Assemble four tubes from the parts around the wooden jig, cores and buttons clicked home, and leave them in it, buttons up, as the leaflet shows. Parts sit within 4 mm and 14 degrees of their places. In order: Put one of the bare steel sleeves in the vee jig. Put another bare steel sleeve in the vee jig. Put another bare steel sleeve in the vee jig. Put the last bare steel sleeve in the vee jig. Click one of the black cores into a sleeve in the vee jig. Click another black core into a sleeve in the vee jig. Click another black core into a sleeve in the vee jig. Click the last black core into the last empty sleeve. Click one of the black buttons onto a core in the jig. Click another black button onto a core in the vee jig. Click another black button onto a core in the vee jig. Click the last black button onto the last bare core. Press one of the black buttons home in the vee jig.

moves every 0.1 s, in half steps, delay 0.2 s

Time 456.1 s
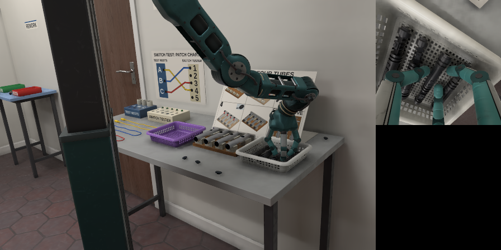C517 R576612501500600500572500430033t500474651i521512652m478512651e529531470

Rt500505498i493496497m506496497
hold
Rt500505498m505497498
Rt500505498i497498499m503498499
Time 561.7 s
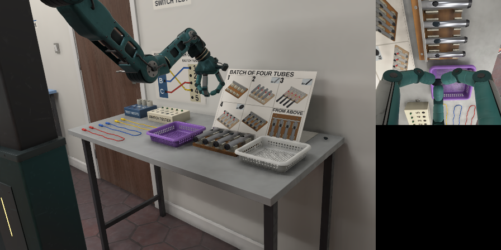C517 R518570561500600500403500475013t500485635i513507636m487507636e463530506

R500538500i497498498m503497498e502540500
R500540500m503497498e500540500
R500538500i498498498m503497497e500540500
R500538500i498498498m503497497e500540500
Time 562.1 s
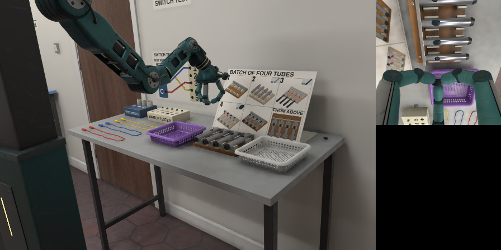C517 R518578561500600500403500475013t500485635i512507636m487507636e463539506

R500540500m503497498e500540500
R500542500m503497498e500540500
R500540500m503497498e500540500
R500538500i498498499m503497498e500540500
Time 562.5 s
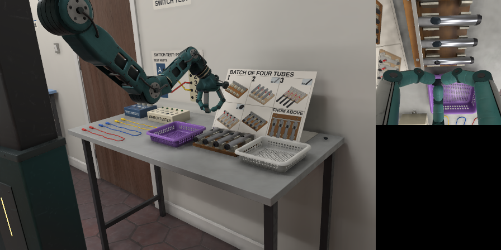C517 R518588561500600500403500475013t500485635i512507636m487507636e463549506

R500538500i498498499m503497498e500540500
R500538500i498498499m503497498e500540500
R500530500i498498498m503497498e502538502
R500518500i497498498m503497498e502528502
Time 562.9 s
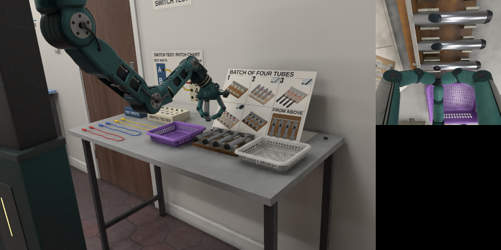C517 R518595561500600500403500475013t500485635i513507636m487507636e463556506

Rm503497498
Rm503496498
Rm503496498
Ri498498499m503496498
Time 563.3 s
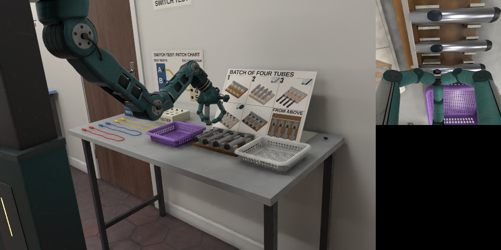C517 R518598561500600500403500475013t500485635i512507636m487507636e463562507

Ri498498499m503496498
R500508500500502500500i498498498m503496497
R500524498500504500500i498498498m503496497
R500538496500504500500i498498498m503496497
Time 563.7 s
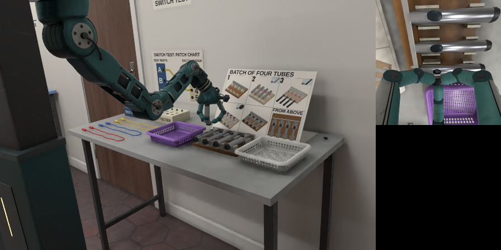C517 R518599561500600500403500476013t500485635i513507636m487507636e463561507

R500534498i498498499m503497498
R502522500500502500500i498498498m503497498
R500512500i498498498m503497498
Rt500501500i498498499m502498499
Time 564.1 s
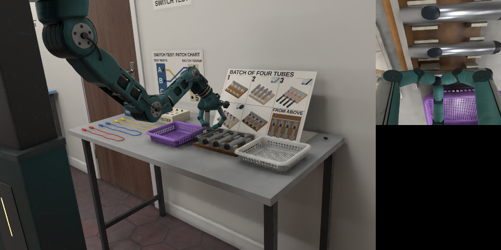C517 R518605560500600499403500478013t500485635i513507636m488507636e462563506

Rt500501500i500500501m501499500
Rt500499500i501501501m499500500
Rt500498500i502501501
Rt500497500i503502501m499501499
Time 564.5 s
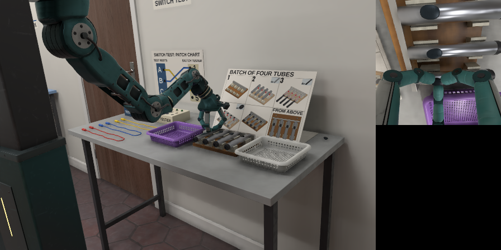C517 R518606560500600500402500478014t500484636i512507635m487508637e462563505

Rt500497500m498501499
Ri503502501
Ri503502501
Rt500499500i503502501
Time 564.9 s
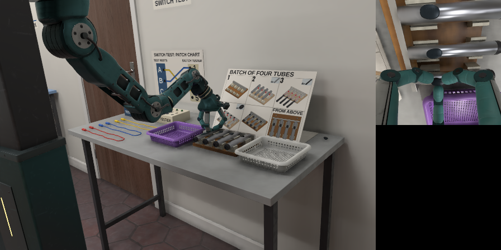C517 R518606560500600500402500478019t500481635i514508635m485509635e462563505

Ri503502502
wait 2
R500490500500494500500i503502502
R500480502502488500500t500502501i500500502m501499501
R500484502502490500500t500504501i497498501m503498501
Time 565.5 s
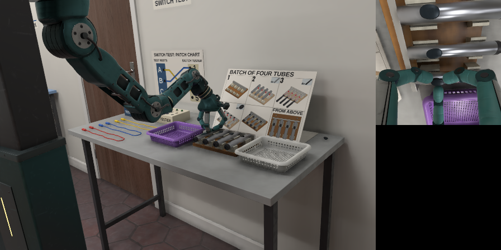C517 R518605560500600499403499476021t500480635i517510636m484509636e462563505

Rt500504501i496497500
Rt500504500i495497499m504498500
Rt500504500i495497499m504497500
Rt500504500i496497500m504497500
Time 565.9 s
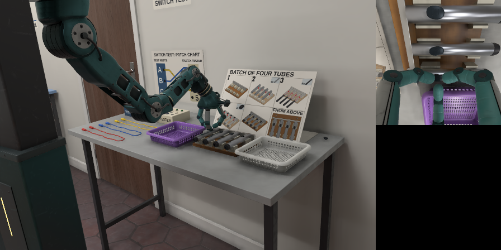C517 R518603561500600500404500472015t500484636i514508637m487508637e462563505

Rt500504500i496498500m504497500
Rt500504500i496498500m505497500
Rt500504500i496497500m505497500
Rt500504500i496497500
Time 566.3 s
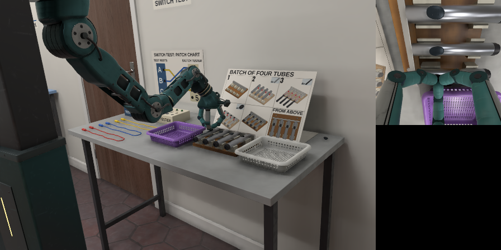C517 R518603561500600500404500472002t500490636i508505636m493504637e462563505

Rt500505500
R500506500t500503498i496498497m505497496
R498514498i495497496
R498518498t500503497m506497496
R498522496
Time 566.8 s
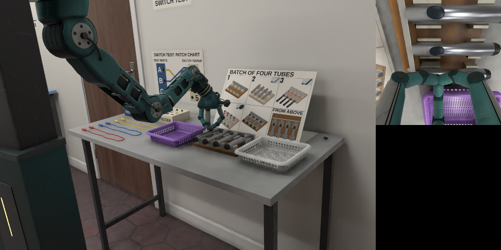C517 R518604561500600500404500472000t500492637i507504638m493504638e462563505

R498522496t500511493i486492489m514492488
Rt500518486i478487478m523487477
Rt500520482i474485471m527485470
Ri474485472
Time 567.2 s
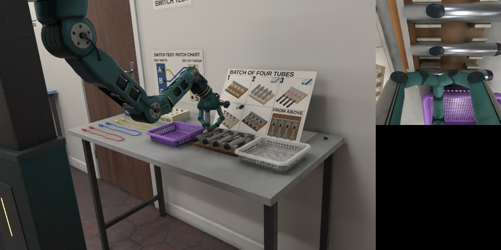C517 R518604561500600501404501472000t500493636i506504636m494503636e462563505

R500516496t500519483i475485473m526485472
R500506496t500513488i481489481m520489480
R500496496t500502496i494497493m506497493
R502486498t500493501i505503500m495503500
R502476500500502500500t500492501i506504501m493504501
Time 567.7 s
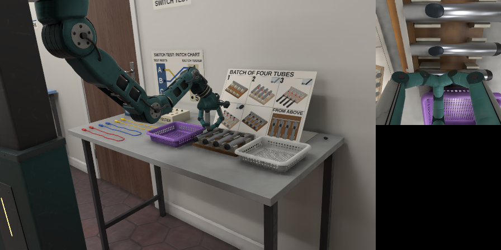C517 R517604560500600500404500472000t500493635i506503635m494503636e462564505

R504460500504506502500
R508452501512514505500m497502501
R520464498529534510500t500494500i506504500m494503500
R530482494543552513500t500490500i509505500m491505500
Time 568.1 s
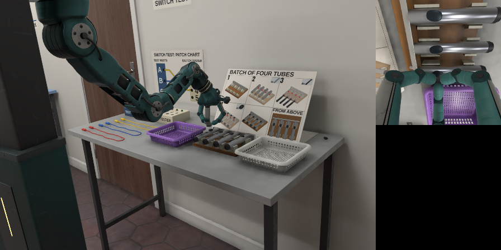C517 R518597561498600505403499477011t500486636i512507636m488507637e464562505

R539488487551566516500i508505500
R545486480554572518500
R550484470552576520500
R555484461552578522500
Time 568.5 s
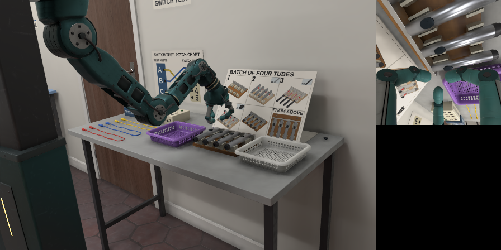C517 R526593559498592540403489520030t500476636i520512636m480512637e467565498

R562482451550580524500
R567482440548582524500
R573482430544582523500
R574484422542580523500
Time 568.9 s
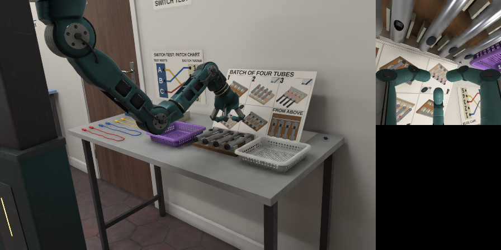C517 R540588550517572567433459561032t500476636i521512636m479512637e469569488

R573486416542578521500
R573488410540578519500
R571490408535574515500
R569490406533570513500
